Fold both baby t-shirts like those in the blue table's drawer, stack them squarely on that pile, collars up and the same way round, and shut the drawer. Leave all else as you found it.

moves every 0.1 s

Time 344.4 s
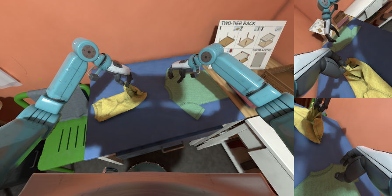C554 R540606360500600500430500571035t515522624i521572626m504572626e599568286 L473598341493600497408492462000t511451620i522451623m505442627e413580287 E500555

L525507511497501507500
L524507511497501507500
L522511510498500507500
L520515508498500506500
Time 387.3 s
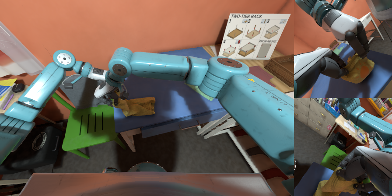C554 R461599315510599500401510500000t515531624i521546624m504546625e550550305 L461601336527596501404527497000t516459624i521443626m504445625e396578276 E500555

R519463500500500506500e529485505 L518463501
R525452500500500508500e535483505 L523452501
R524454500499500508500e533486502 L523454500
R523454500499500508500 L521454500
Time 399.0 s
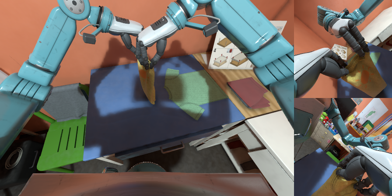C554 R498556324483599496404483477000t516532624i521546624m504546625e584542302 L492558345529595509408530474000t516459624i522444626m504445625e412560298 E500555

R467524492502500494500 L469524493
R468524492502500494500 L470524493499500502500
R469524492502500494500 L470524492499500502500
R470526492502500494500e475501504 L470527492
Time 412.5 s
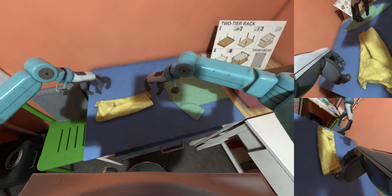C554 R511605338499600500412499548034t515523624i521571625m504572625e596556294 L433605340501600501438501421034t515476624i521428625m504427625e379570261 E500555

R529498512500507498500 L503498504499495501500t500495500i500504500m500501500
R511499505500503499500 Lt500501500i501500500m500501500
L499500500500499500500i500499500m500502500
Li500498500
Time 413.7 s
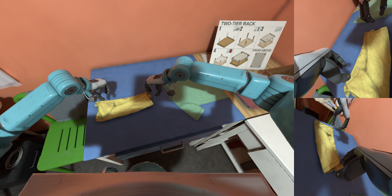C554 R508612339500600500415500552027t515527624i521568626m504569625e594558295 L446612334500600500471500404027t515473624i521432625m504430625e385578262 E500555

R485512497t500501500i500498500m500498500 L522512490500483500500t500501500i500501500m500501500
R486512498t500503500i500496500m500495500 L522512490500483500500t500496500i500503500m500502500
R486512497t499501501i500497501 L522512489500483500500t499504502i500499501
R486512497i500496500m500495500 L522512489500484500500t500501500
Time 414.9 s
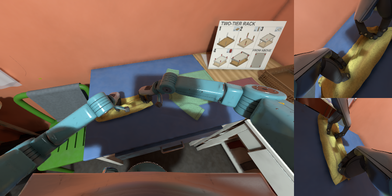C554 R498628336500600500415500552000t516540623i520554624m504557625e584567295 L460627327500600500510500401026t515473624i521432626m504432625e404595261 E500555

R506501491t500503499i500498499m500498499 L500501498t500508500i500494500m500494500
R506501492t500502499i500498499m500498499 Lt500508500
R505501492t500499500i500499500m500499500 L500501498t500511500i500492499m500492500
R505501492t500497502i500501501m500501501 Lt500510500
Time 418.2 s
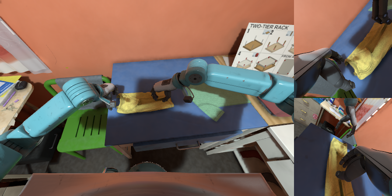C554 R516609327500600500407500536023t515528624i521565625m504566625e604554289 L458609325500600500489500401075t515498624i521408625m504408625e395586266 E500555

hold
hold
hold
hold
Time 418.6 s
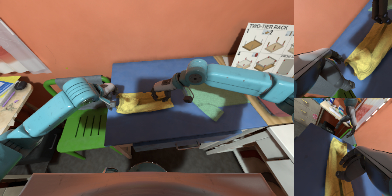C554 R516609327500600500407500536023t515528624i521565625m504566625e604554289 L458609326500600500489500401075t515498624i521408625m504408625e395586266 E500555

R506501500500497500500t500498500i500502500m500502500 L514500509500507500500t500497500
R511502500500494500500 L527500518500514500500t500492500i500504500m500502500
R515502501500493500500 L535500523500517500500t500496500i500502500
R515502501500493500500 L535500523500517500500t500495500i500504500m500505500
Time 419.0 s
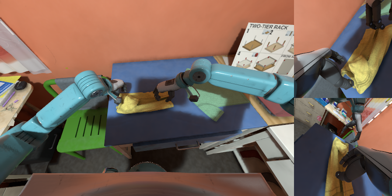C554 R520609327500600500405500530026t515526624i521567625m504568625e606554287 L467609331500600500474500403068t516493624i521411625m504409625e401586272 E500555

R514502501500493500500 L534499523500517500500i500505500m500505500
R514503501500493500500 L534499523501517500500t500495500m500505500
R514503500500493500500 L535500523501517499500i500505500m500505500
R514502500500492500500 L534500523500517499500t499495500i500505500m500505500
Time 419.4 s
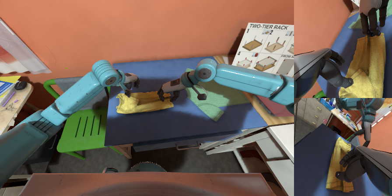C554 R527610327500600500402500519026t515526624i521567625m504568625e609554285 L483609342500600500449500414057t516489624i521417625m504416625e412584282 E500555

R514502500500492500500 L534500522500517500500i500505500m500505500
R514502501500493500500 L534499523501516500500t500496500i500505500m500505500
R514502500500493499500 L534500523501516499500t500496500i500505500m500505500
R513502501500493500500t500499500i500501500m500501500 L534500521500517499500t500496500i500505500m500505500
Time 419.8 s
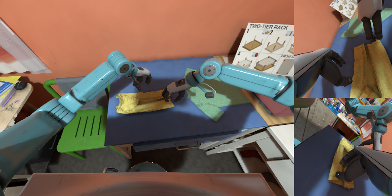C554 R532611327500600500400500508026t515526624i521567625m504568625e611554283 L497609351500600500430500429046t515484624i521423626m504422625e423580291 E500555

R509505502500493501500 L535504514500518499500t500496500i500504500m500504500
R505507503500494501500 L536508507501518499500t500496500i500504500m500501500
R502507503500494501500 L536510503501518499500t501485498i500510498m500505499
R502507503500494502500 L536510502501518499500t500497500i500503500m500504500
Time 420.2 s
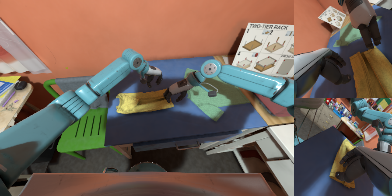C554 R535613328498600500400498499028t515525624i521568625m504569625e611555283 L512612354501600500414500450030t516474623i521431625m504427625e436575296 E500555

R503508503500494502500 L537511502501519499500t500498500i500503500m500502500
R503508504500494502500 L537511502501519499500t500493499i500506499m500503500e538481508
R502507504500494502500 L536510502500518499500t500500501i500501500m500503500e541474508
R502507504500495502500 L533509503501517500500t500495499i500503499e546470505
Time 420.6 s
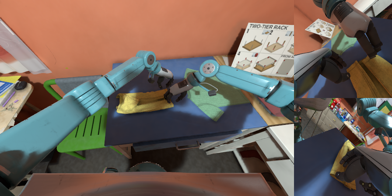C554 R535617330495600500401495490028t515525624i521568625m504569625e609558284 L527616355502600500403501475024t515472624i521434625m504431625e453567299 E500555

R502505502500497501500 L521506502501511500500t500503501i500497501m500499501e534479501
L508502501t500503501m500500501
Li500497501
Lt500502500m500501500
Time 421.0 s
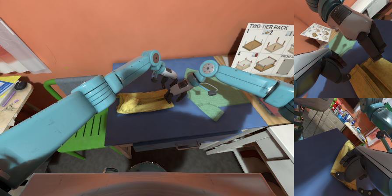C554 R536618330494600500401494489028t515525624i521568625m504569625e608559284 L531617355502600500402502481028t515474625i521432625m504431626e462562299 E500555

L500501500500500500500
hold
hold
hold
Le497494503
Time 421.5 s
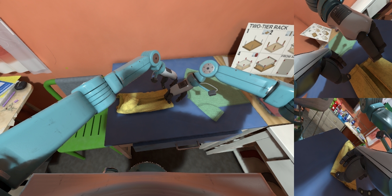C554 R536618330494600500401494489028t515525624i521568625m504569625e608559284 L531617355502600500402502481028t515475624i521431625m504431626e461562299 E500555

Le495490505
Le495489506
Le496490505
Le498489504
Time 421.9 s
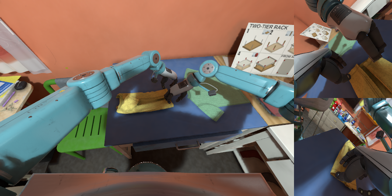C554 R536618330494600500401494489028t515525624i521568625m504569625e608559284 L531617355501600501402502481029t515475624i521431625m504431626e460558301 E500555

Le499488504
Le499489504
Le500489503
R500501500t500498500i500502500m500502500 L500502500t500502500i500498500m500498500e502490502
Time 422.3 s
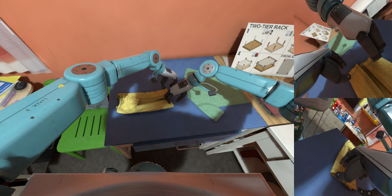C554 R536618330494600500401494489028t515525624i521568625m504569625e608559284 L531618355501600500402502481029t515475624i521431625m504431626e459553302 E500555

R500511500 L502511499500500501500t500504500i500496500m500496500e512498497
R500523500m500501500 L503522500t500504500e525511490
R500527500 L504526500e536517483
R500524500t500501500i500499500m500498500 L501524499t500499500i500501500m500501500e542516476
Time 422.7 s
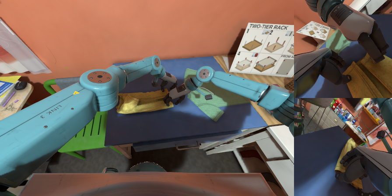C554 R536626330494600500401494489031t515524624i521570625m504570625e606562284 L532626355501600500402501481036t515479624i521428625m504427626e468556298 E500555

R499515500t501504500i500498500m500499500 L499515497500500501500t500494499i500504499m500503499e532509482
Rt501500500i500499500m500499500 L497507497t500498500i500502500m500502500
R499503500t501501500i500499500 L497504500t501497500i500502500m500501500
R499503500t501511498i500493499m500497500 Lt502488498i500507499m500504499e488502506
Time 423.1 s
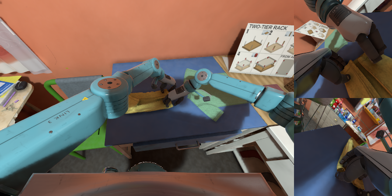C554 R535628331494600500401494489028t515525624i521568625m504568624e605564284 L531628355500600500402500481030t514475624i521430625m504429625e475558294 E500555

R499503499t500503501i500498501m500497501 L498503502t501498501i500503500m500504500e482503510
R499503499t499501501i500497501m500497501 L497503501t501502500i500504500m500505500e480502510
R500503500t499498501m500500501 L497503500t501504501i500503501m500504501e482501508
R499504500t501513497i500492498m500497499 L496503499i500504500m500505500
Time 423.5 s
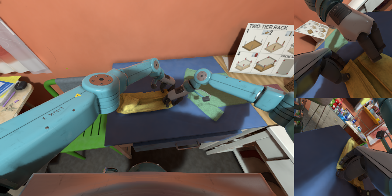C554 R534628331494600500401494489020t515529624i521564625m504564625e605564284 L530628355500600500402500481022t515472623i521436625m504435625e469558298 E500555

R498504499t503526490i500484494m501492497 L495503499i500505500m500505500
R497504499t504532485i499479491m501489496 L494503500i500505500m500506500
Rt503523489i499484493 Li500505500m500505500
Li500505500m500506500
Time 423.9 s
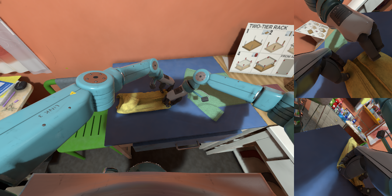C554 R533628330494600500401494489000t516543621i520557623m505557622e604564285 L529628355500600500402500481014t515471624i521442626m504442626e464558300 E500555

R500502500i500484493m500494498 Li500506500m500506500
R499501500t503522489i500483493m500493498 L497502500i500506500m500506500
R497493499e500493504 L495493500i500507500m500506500
R494482498t503523489i498483493m500492498 L492483500500501500500i500507498m500506499e475493510
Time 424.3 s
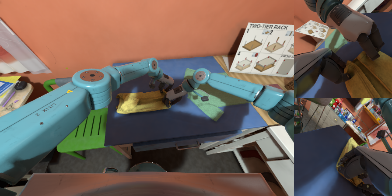C554 R532626330494600500401494489000t516544621i523555623m504556623e604563285 L528626355500600500402500481011t515475624i521448626m504449626e462557300 E500555

R492474499t503523488i497483492m500492497 L491474499t500493499m500503498e471491511
R493474499m500492497 L492473498500501500500t501477494i499512494m500506496e476490509
R495483500t503524488i495483492m500492496 L495482499t503466488i498516492m501509495e486491505
R498493500i493486494 Lt504467486i498516491m501510495e495496502
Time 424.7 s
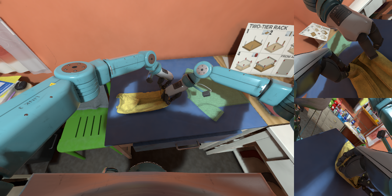C554 R530618330495600500401495489000t515546621i528551622m503555623e605558287 L526618355500600500402500483000t512464622i521458623m506455623e453553304 E500555

Rm501491497 Lm500508496
Ri492487494 Lt506471487i497517490m500509496
Rt505523488i494485493 Lt507472487
Ri497483492 Lt507471486
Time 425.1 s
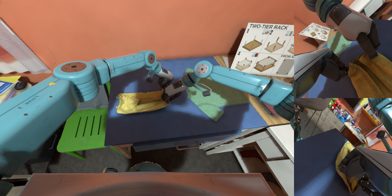C554 R530617330494600500401494489000t511546621i519553624m504557625e605558287 L526618354500600500402500483000t512461622i521457623m504456624e452553304 E500555

Rt508524488i500482492m501489495
Ri500482491
Rt508525487m501488495 Lt507471486
Ri497481491
hold
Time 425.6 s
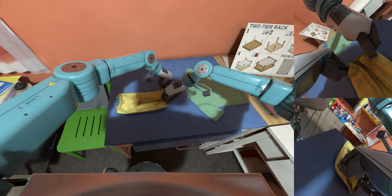C554 R530618330494600500401494489000t512545621i522553624m503556625e605558287 L526618354500600500402500483000t512461622i521457623m504456624e452553304 E500555

Rm501488494 L502503500499496501500
Rt507526486i497481490m501487494 L505507500499491504500
L507507500499490504500t506475489i498513492m501505496e510502498
L508503500499493503500t504485496i499503498m501499499e510502497
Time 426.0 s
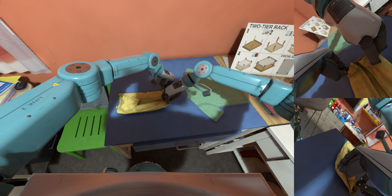C554 R530618330494600500401494489000t511545622i522552624m503556625e605558287 L527620354496600499404496474000t512461622i521456623m503456624e455553304 E500555

Rt508527486 L506502501500495502500t503501501i500489502m500489502
L507500501500496502500t503505502i501489502m500488502
L507500501500496502500t504507502i500486501m501491501
L507500500499497502500t503507502i500489500m501495500
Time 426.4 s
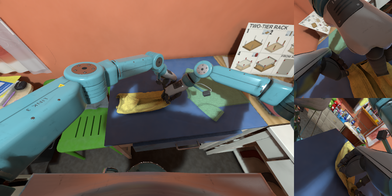C554 R530617330494600500401494489000t511545622i522552624m503556626e605558287 L530620355493600498406492467006t515464624i521442625m504443626e459553303 E500555

L507501500499497501500t501505501i500493500m501495500
L507501500500497501500t499509500i500492500m500490500
L505510501500497503500t499513499i500489500m500486500
L503520502499498504500t499515499i500486500m500485500
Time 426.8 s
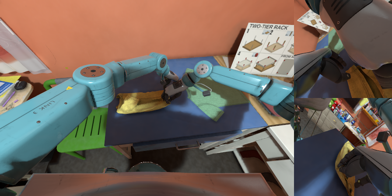C554 R530617330494600500401494489000t511545622i522552624m503556626e606558287 L532622355490599496408489463030t515476624i521430625m504431625e465553300 E500555

L500522500499500503500t500501500i500501500m500499500
L498512498499500502500t500501500i500499500m500499500
L495503498500500501500i500501500
L495501498
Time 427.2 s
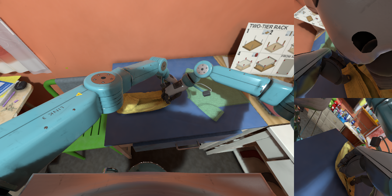C554 R530617330494600500401494489000t511545622i522552624m503556626e605558287 L531627354487599495408486463035t515478624i521428625m504428625e471556297 E500555

L495501498t500498500i500502500m500502500
L497500498i500501500m500501500
L495500498t501487498i500508499m500505499
L495500498t502475493i499515496m500509497
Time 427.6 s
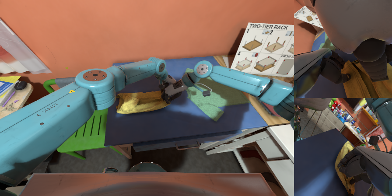C554 R530617330494600500401494489000t511545622i522552624m503556626e605558287 L529627353487599495408486463023t515470623i521433625m504431625e465556300 E500555

L495500498t503468488i499521493m500512496
L496500498t503475489i499517494m500511497
L496501498t502484493i500513496m500507498
L496501499t502485493i500514495m500505499
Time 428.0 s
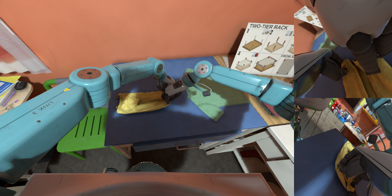C554 R530617330494600500401494489000t511545622i522552624m503556626e605558287 L528627353488599495408487463000t516454619i521441623m504443621e461556301 E500555

L497501499t502486494i499514495
Lt501490496i499512496m500503500
Lt501495499i499509498m500501501
Lt500500501i500507499m500500502
Lt501490497i499512496m501503500
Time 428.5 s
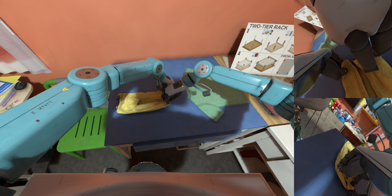C554 R530617330494600500401494489000t511545622i522552624m503556626e605558287 L527627352488599495408487463000t516456621i521441624m504444623e460556302 E500555

Lt503480490i499519492m501508497
Lt503478489i499520491
Lm500508497
Li498521491
Lt502478488m500507497
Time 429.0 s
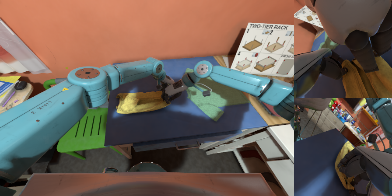C554 R530617330494600500401494489000t511545622i522552624m503556626e605558287 L527627352488599495408487463000t517454621i522442625m504446623e460556302 E500555

L498495500500501499500m500507497e492502501
L496486500501504496500t503477488i498522490e480498505
L495477500503505494500m501507497e472494508
L495473499503506493500e472491507
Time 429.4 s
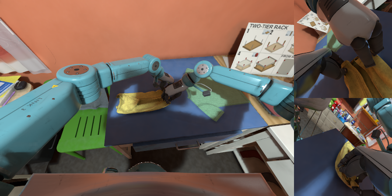C554 R530617330494600500401494489000t511545622i522552624m503556626e606558287 L526621352493600498406493468000t516454621i521442625m504447623e453555303 E500555

L496479499502505494500i499523490
L498490500
Lt504476488
L500500500t504476487m500508496
hold
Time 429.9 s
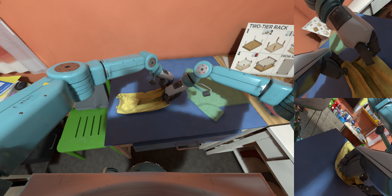C554 R530618330494600500401494489000t511545622i522552624m503556626e605558287 L525617352497600499404497471000t516454621i520442625m504447623e448553305 E500555

Lt504475487i499524489
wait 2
Lm502509496
Lt503475486
hold
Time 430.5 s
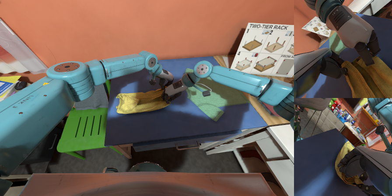C554 R530618330494600500401494489000t511545622i522552624m503556626e605558287 L525617352497600499404497471000t517454622i522442626m505448624e448553305 E500555

hold
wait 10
R499498499500500499500 L499498500
R492490498500500498500 L492490499500501498500
R484481496500500497500 L484481499501502496500
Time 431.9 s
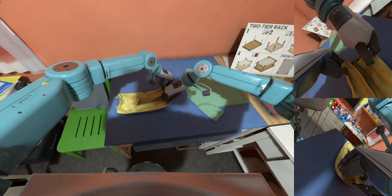C554 R529616329496600500401496489000t511545622i522552624m503556626e605557287 L524615352498600499404498471000t517454622i522442626m505448624e445553305 E500555

R479476496500500497500 L479476499502503495500
R478475496500500497500 L478476499501503496500
R476478496501500496500 L476478498501501496500
R472481496501499496500 L473481497501500496500
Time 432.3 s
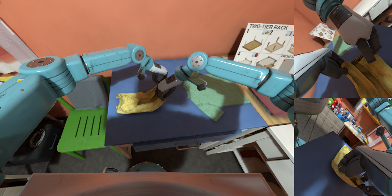C554 R520606328501600500401501489000t511545622i522552624m503556626e600553292 L515606352504600502403505474000t517454622i522442626m505448624e432550306 E500555

R470483496500500496500 L470483496501500496500e464492496
R470483496500500497500 L470484496500500496500
R469487496500500497500e475488515 L468488496500500496500
R465492496501500497500 L465492496501501496500
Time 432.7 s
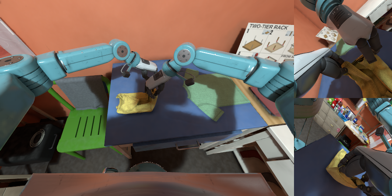C554 R508600326506600500401506488000t511545622i522552624m503556626e591548299 L503599350510599503404511474000t517454622i522442626m505448624e417548303 E500555

R463495496501500497500 L463495495501500496500
R463496495501500497500 L463496495501500495500
R464500495501500496500 L464500495501500495500
R464504495501500495500 L464505495501500495500
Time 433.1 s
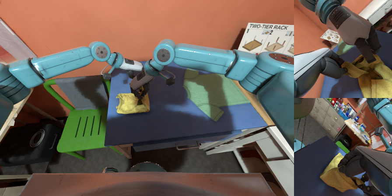C554 R493599325511599501401511488000t511545622i522552624m503556626e577546304 L488598348517598505405518475000t517454622i522442626m505448624e402550296 E500555

R464507496500500495500 L463509496501500494500
R464509496500500496500e460497505 L463510496501500494500e474509478
R466513496501500496500 L467513496501500494500
R469517496501500497500 L470517496501500494500
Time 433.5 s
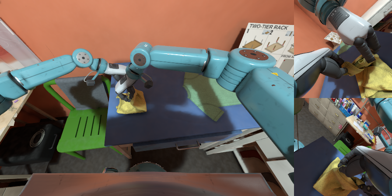C554 R478602323518598502402518488000t511545622i522552624m503556626e560545306 L474602347525597507407526475000t517454622i522442626m505448624e391554287 E500555

R472520496501500497500 L471521497501500495500
R473520497501500497500 L472521497502500495500
R477520497501500497500 L476521497502500495500
R481521497501500498500 L480522497501500495500
